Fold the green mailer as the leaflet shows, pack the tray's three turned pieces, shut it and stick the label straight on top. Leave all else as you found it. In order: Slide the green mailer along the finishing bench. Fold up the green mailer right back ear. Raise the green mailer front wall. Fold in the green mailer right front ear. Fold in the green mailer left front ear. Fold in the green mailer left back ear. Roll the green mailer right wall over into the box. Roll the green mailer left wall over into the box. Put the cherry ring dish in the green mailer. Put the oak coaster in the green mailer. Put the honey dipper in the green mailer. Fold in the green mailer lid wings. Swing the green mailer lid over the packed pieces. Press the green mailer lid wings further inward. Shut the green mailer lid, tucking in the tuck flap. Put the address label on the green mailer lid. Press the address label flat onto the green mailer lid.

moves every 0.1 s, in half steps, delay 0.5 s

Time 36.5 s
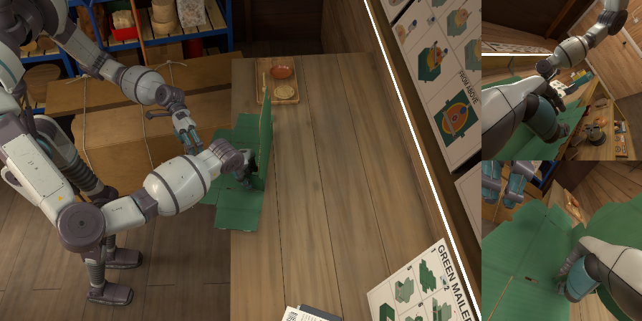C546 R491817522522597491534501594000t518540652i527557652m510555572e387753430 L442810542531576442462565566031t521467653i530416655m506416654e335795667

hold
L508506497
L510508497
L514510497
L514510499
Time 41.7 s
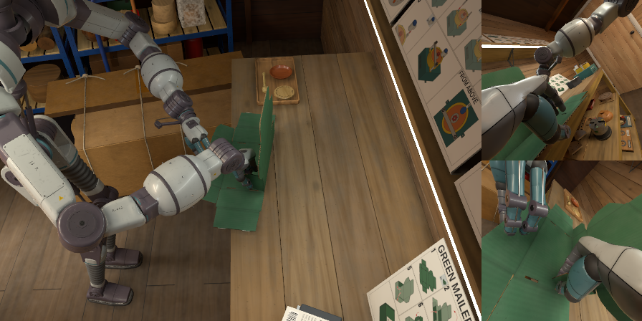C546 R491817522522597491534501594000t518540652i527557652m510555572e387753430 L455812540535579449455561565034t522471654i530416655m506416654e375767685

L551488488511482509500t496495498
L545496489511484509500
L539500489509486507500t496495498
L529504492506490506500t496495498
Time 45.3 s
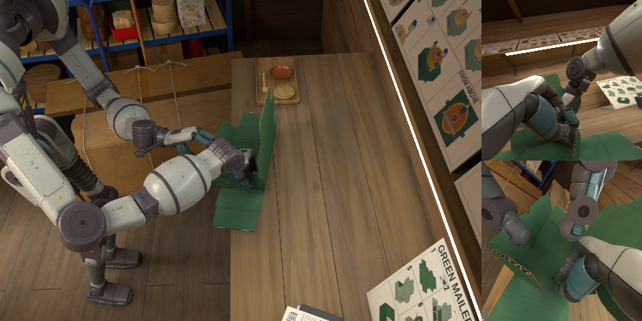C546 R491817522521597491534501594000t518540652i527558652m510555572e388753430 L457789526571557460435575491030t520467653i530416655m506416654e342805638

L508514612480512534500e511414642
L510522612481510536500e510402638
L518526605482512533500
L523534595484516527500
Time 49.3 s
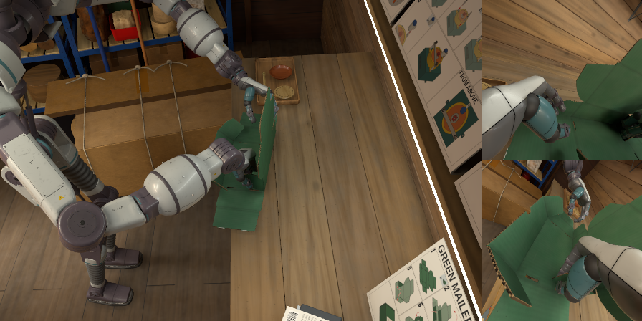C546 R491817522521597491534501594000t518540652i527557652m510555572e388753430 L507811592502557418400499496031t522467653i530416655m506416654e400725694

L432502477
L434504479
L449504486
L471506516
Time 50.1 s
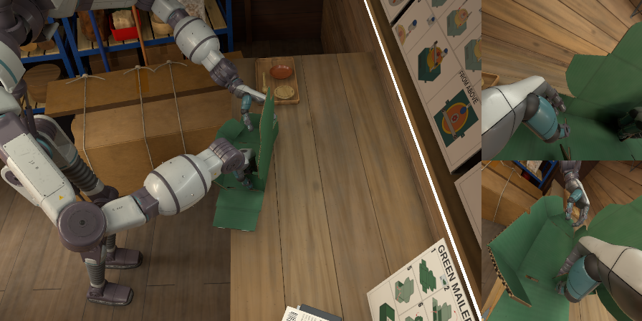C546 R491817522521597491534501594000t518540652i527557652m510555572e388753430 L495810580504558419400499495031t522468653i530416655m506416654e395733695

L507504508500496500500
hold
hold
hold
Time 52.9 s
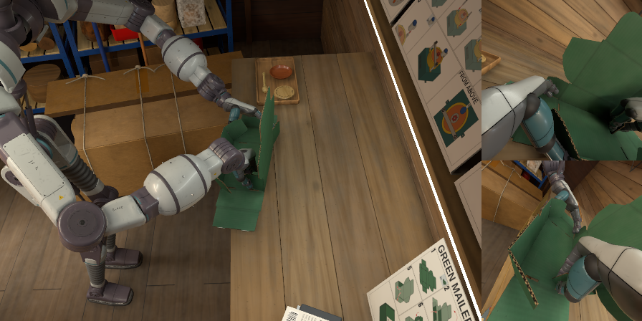C546 R491817522521597491534501594000t518540652i527558652m510555572e388753430 L492817573506550413400500492119t519527643i529361646m506358645e385752691

hold
Lt502500500i503499500
L506506498500500500500t502499500i503500500
Li503501500
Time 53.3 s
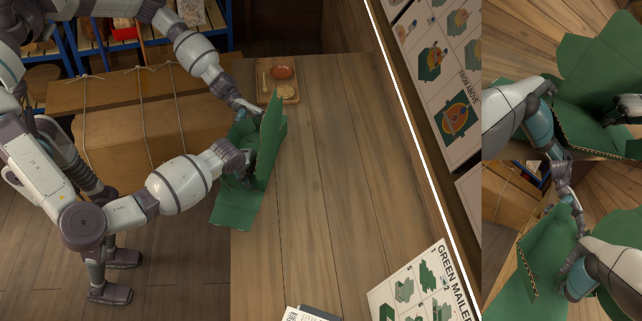C546 R492817522521597491534501594000t518540652i526558652m510556572e388753430 L493816569496549413400500504119t520533641i528351641m506353643e396742688

Lt501499500i503501500
L508502495t502499500i502502501
Li502502502
L506502494500504502500i502503502
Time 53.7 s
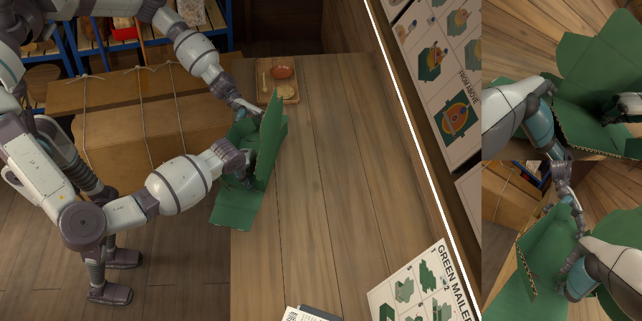C546 R491817522521597491534501594000t518540652i526558652m510556572e388753430 L493817570497549413400500504119t522533640i530350640m506353643e396742689

L503500488502516502500t503499500i502503502
L501498482502526500500
L501498480502524500500t503500500i503506504
Li505508505
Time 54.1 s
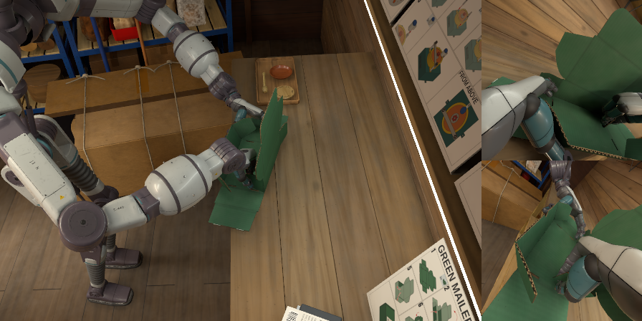C546 R491817522521597491534501594000t518540652i526558652m510556572e388753431 L493817570497549413400500504119t521532641i530350640m506353643e396743689

Li506511507
Li507513508
Li507515508
L504504494t502501500i508516508
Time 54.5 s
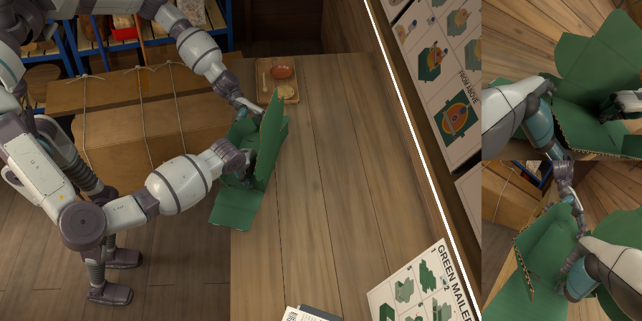C546 R492817522521597491535501594000t519540652i526558652m510556572e388753430 L493816570489550414401500512119t521531641i526345638m506352643e401737688

L507504518i508517508
L510504527i505512506
L514502525i497496498
Lt500499500i496492496
hold
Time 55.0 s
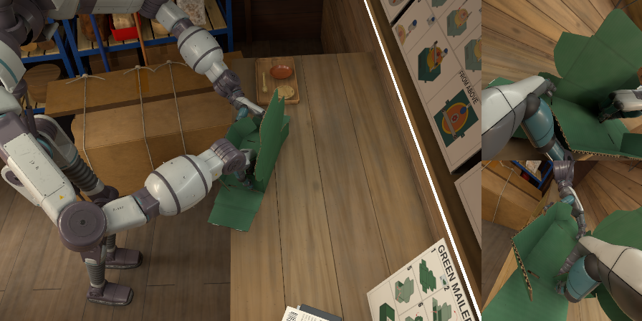C546 R491817522521597491535501594000t519540652i526558652m510556572e388753430 L493816570490550414401500512119t522532641i529349640m506352643e401737688

Lt499499500i499496498
hold
hold
hold
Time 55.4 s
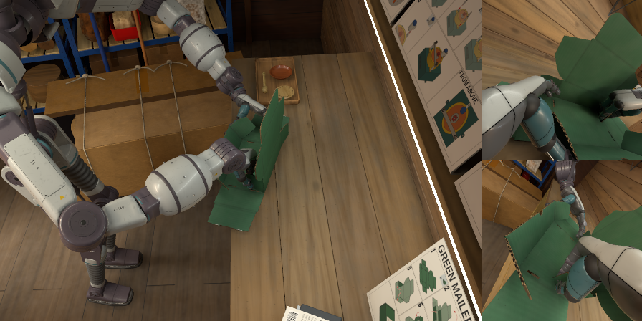C546 R491817522521597490534502594000t519539652i526558652m510556573e388753431 L493816574486550414401500516119t523532641i532358645m506352643e402733688

Lt499502499
hold
L504504500
hold
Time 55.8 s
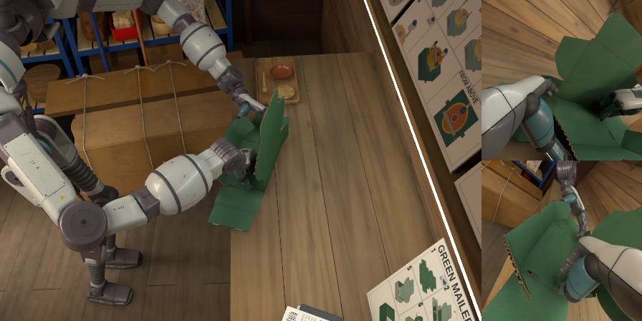C546 R491817522521597490534502594000t519539652i526558652m510556573e388753431 L493816574486550415401500517119t522530642i530353642m506352643e403733688

hold
Lt500502499
hold
L506506500500502502500
L509506513500512502500
L512504529500522502500t500501500
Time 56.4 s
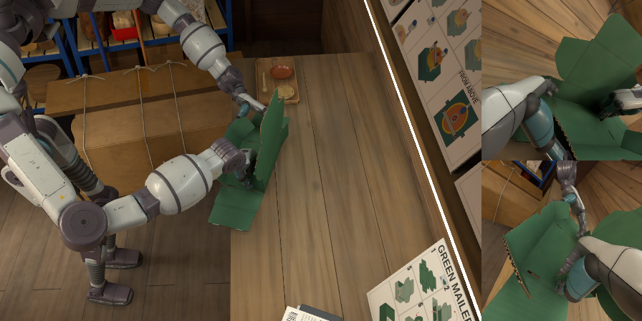C546 R491817522521597490534502594000t519539652i526558652m510556573e388753431 L493815574486550415401500517119t521531641i530353642m506352643e402733688

L515502541500528500500t500501500
L513502545500526502500t500499500
L516500557500512502500t500499500
L521498567500496502500
L527496570500488500500
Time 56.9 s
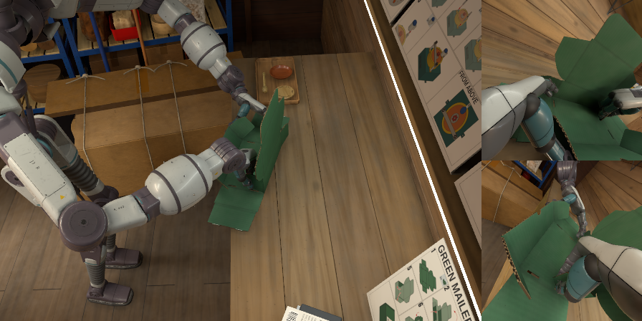C546 R491817522521597490534502594000t519540652i526558652m510556573e388753431 L493815576481550415402500522119t521532641i530353642m506352643e405729687

L533496560500486500500
L546500531500490502500
L556504504502492502500
L561504481
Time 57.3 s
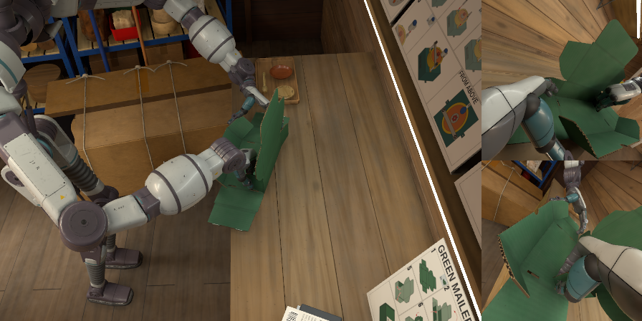C546 R491817522521597490534502594000t519539652i526558652m510556573e388753431 L495814586471550418406500533119t521531642i530352642m506352643e407725687

L554506472
L531508462500502500500
L507508453500504500500
L486508451
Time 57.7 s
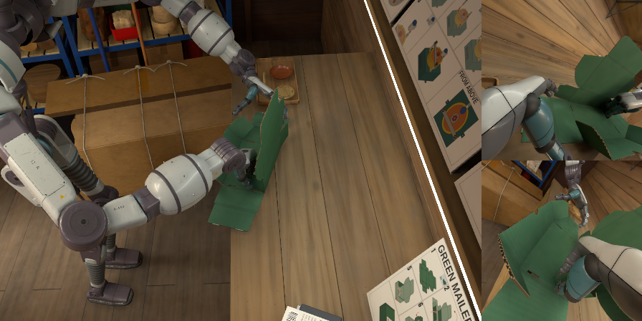C546 R491817522521597490534502594000t519539652i526558652m509556573e388753431 L501813596478549416403500526119t521531641i530352642m506352643e407725687

L476506452500502502500
L463508465500496502500
L456506477500492500500
L450508496500492500500i499501500
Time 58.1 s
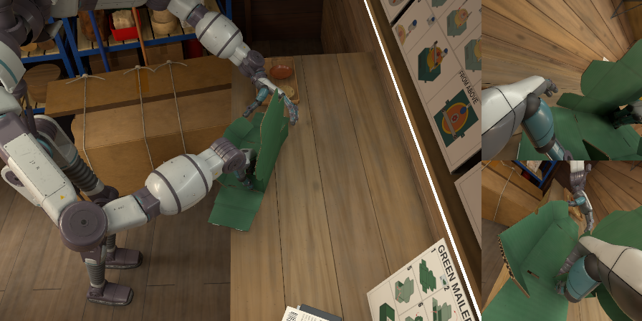C546 R491817522521597490534502594000t519539652i526558652m510556573e388753431 L509813589477550416404500526119t521531641i530352642m506352643e412726681

L452504502
L450506500
L451504490i500502501
L459506485i500502502
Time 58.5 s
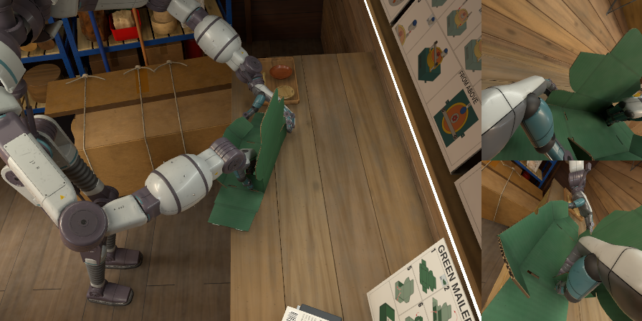C546 R491817522521597490534502594000t519539652i526558652m510556573e388753431 L501813582479550416403500524119t521531641i530352641m506352643e409727684

L471506482i500503502
L481506483
L487506485500500502500i501504502
L494508496500492502500
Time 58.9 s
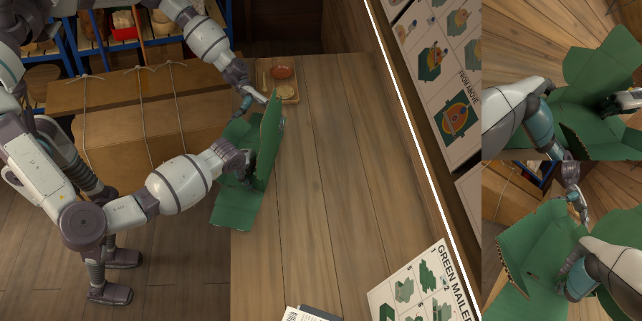C546 R491817522521597490534502594000t518539652i526558652m510556573e388753430 L491813581481550416403500522119t521531641i529351641m506352643e402727691

L501508510500482502500
L512510523500476500500i501505503
L526512530500472500500i500501500
L536526527500476500500i500498499
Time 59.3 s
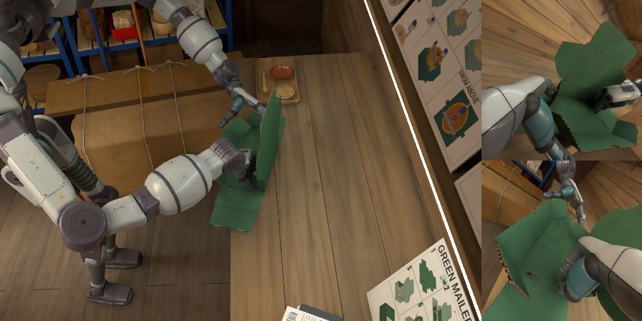C546 R491817522521597490534502594000t518539652i527558652m510556573e388753430 L485813579481550415402500522119t521531641i529350641m506352643e399728694

L542536525500482502500
L531530514500490500500
L518516505
hold
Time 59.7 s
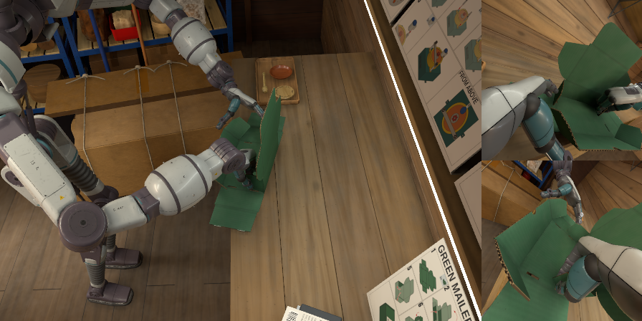C546 R491817522521597490534502594000t518540652i527558652m509556573e388753430 L487813582494550414400500507119t521531641i530355643m506352643e391734697

hold
hold
hold
L498510474500496502500
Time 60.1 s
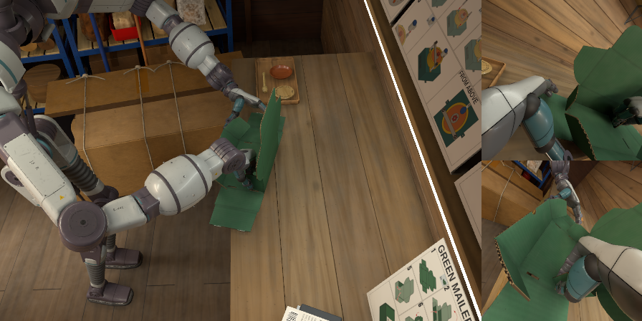C546 R491817522521597490534502594000t518539652i527558652m510556573e388753430 L492818586501550414400500499119t521531641i530353642m506352643e388740696

L492512450498492502500
L497512436
L514506447500496502500
L533500459
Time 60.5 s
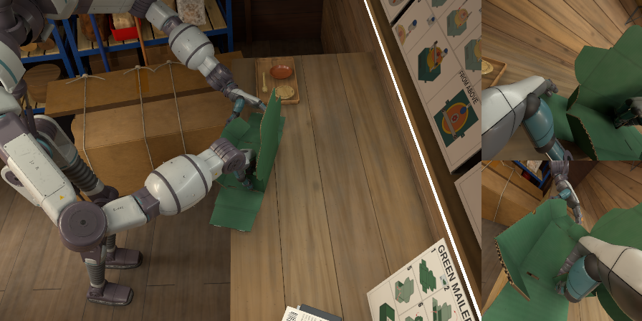C546 R491817522521597490534502594000t518539652i527558652m509556573e388753430 L492818586501550414400500499119t521531641i530353642m506352643e388741696

L544498475500502502500m499501501
L540498477500508502500
L532498474500518500500t502500500
L520500470500526500500
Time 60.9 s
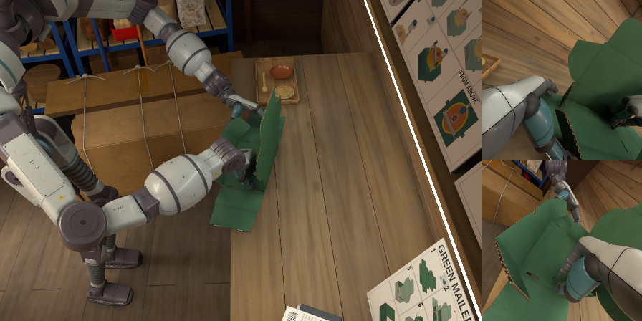C546 R491817522521597490534502594000t518539652i527558652m509556573e388753431 L491818576504550413400500495119t521531641i530353642m507352642e387748692

L514500469500532500500
L508502473502530502500t503501500
L503502480502526502500m500499500
L503504488502516502500t504501500
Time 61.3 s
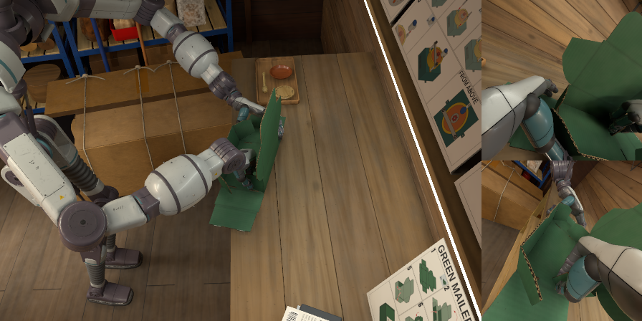C546 R491817522521597490534502594000t518539652i527558652m509556573e388753430 L497817572499549413400500501119t520531641i530353642m506353643e397742688

hold
L504506494t503500500
Li501504502
hold
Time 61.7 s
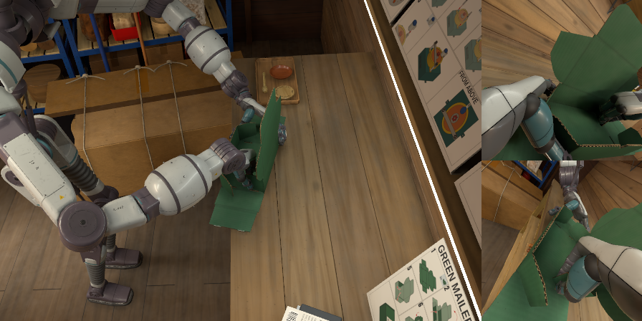C546 R491817522521597491534502594000t518540652i527558652m509556572e388753430 L497816568481549415402500522119t520532641i530351641m506352643e410731681

Li501505502
hold
L506506500i501505503
L509506509t502499500
L509506513
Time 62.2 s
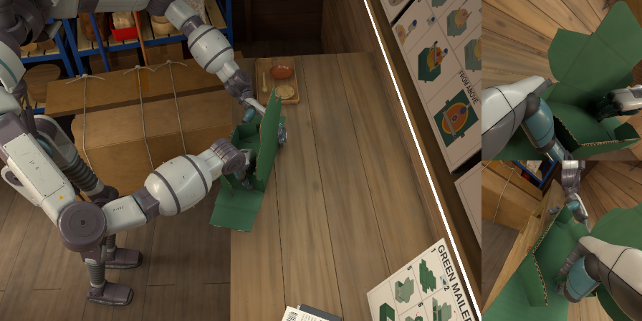C546 R491817521521597491534501594000t518540652i527558652m509556572e388753430 L497816567479549416403500524119t522532641i530351641m506352643e411730680

hold
L506506504t501500500i500503502
Lt501500500
hold
Lt500501500
hold
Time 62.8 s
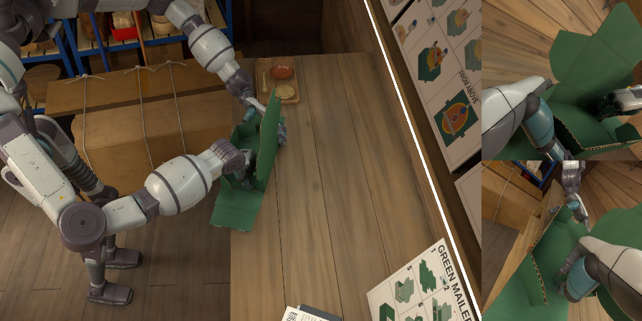C546 R491817522521597491534502594000t518539652i527558652m509556573e388753430 L497816569479549416403500525119t522531641i530353642m506352643e411729680

Li499502501
hold
R494552496t505525492i503482491m500500503 Lt500499500i499502500
R492530497t502509498i501494497m500500502 L506506500
R492508497t500499500i500501500m500500501
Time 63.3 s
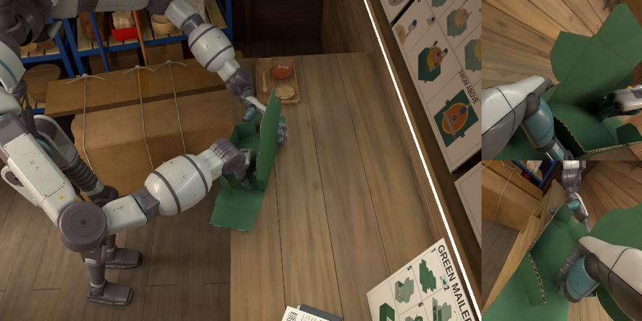C546 R491817522521597490534502594000t518539652i527558652m509556573e388753430 L497816569479550416403500524119t522532641i531353643m506352643e411729680

R492504497
Rt501500500 Lt498500500i500501501
R496504498t501500500i500501500
Rt501499499i499505500m500499502 Li500501501
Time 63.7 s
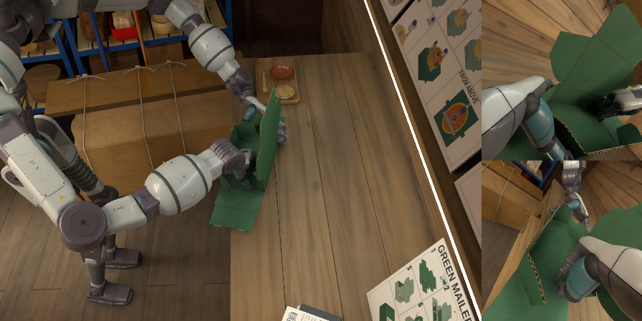C546 R491817522520598491534502594000t518539652i526559652m509556573e388753430 L497816569479550416403500525119t523532641i530354642m506352643e411729680

Rt502495500i498514501m500499507
R494508502t503491500i497519502m499499509 Lt500499500i500502501
R478492506t503488501i497519502m499499515
R462474507t503486501i498516502m499500510 Li500503501
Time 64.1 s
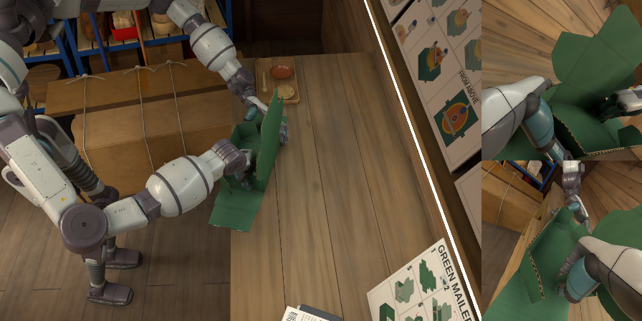C546 R490816521518598493533501594001t518536652i526560652m510556573e387753429 L498815569478550416403500525119t521532641i530352642m506352643e411728681

R456458503502502504500t502484500i498514500m500500504
R460450497507506510500t500491500i498512500m500500503
R470444474515518519500t499493500i499512500m500500503 Lt500502499i500504502
R481442457522530524500t499494500i500511500
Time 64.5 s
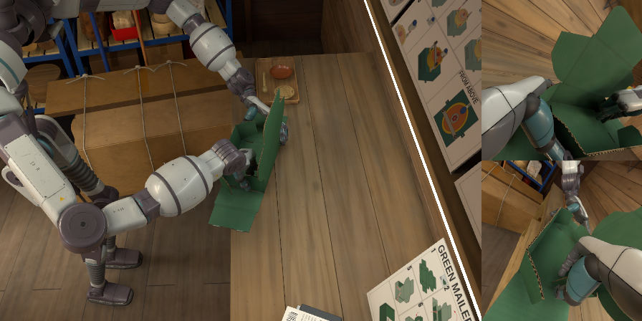C546 R489815522518598493533500594019t521527652i523579654m509554584e387752429 L498816569478550416403500525119t521530642i530351641m506352643e411728681

R486462445522542522500t499492500i500511500m500501502e459482455 Lt500503499
R482486449519550515500t500490500i500511500e449490456 Li501504503
R476504452517554511500i500508500 Li501504502
R474508454515554509500t500497500
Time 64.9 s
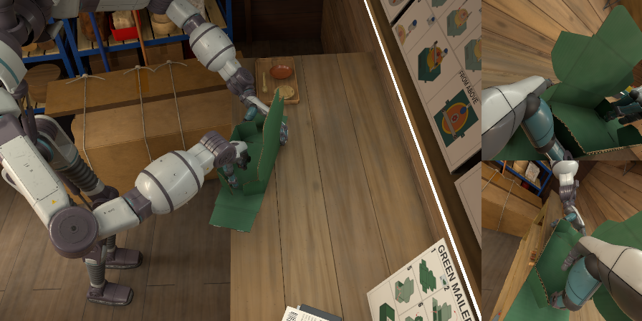C546 R481804521513599497538498592042t522513653i521596655m509554591e383749423 L498816569479550416403500525119t521530642i530351641m506352643e411728681

R479512455515556507500t500501500
R481518457514556505500t500502500 Lt501499500
R483520461514556503500t500502500
R486520467512556501500 Lt501499500
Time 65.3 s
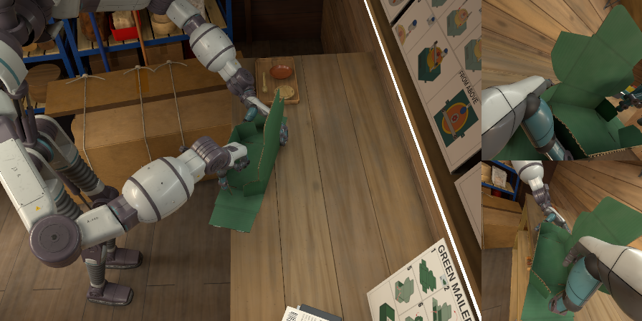C546 R477798510502599510570492571060t522502653i521611655m509555593e373747414 L498816569478550416403500525119t521533641i530353642m506352643e411729681

R488524471512556499500 Li499503502
R490526475512556497500
R492526477512556497500 Lt500502499
R497524480512554497500
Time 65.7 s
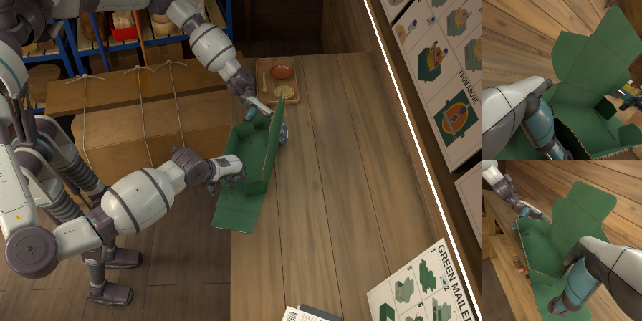C546 R474800503503598518590489543059t521503653i521611655m509555593e361749408 L498816569478550416403500525119t522531641i531353642m506352643e411729681

R517524491508548499500 Lt499502499
R536524505502540500500 Lt499502499
R541516533498524500500e539550559
R533508560
